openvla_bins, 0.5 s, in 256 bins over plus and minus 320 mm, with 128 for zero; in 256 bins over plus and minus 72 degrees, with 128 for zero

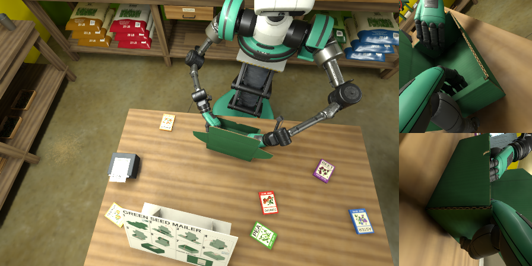R 59 16 1052, -20 88 44, 87 36 -32, 5, tips 11 38 122, 21 56 124, 5 60 124, -13 64 121, -27 66 109. L 271 61 1034, 8 43 90, 95 24 -19, 58, tips 15 -10 124, 20 -86 125, 4 -81 125, -13 -78 121, -28 -80 109. Base. Camera 1778, -4 -41 -91

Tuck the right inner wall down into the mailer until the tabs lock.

128 125 120 128 128 128 33 127 123 129 128 131 129 128 130 128 128 130 128 128 130 128 128 128 128 128 128 128 153 128 128 128 128 128 128 128 128 128 128 128 128 128 128 128 128 128 128
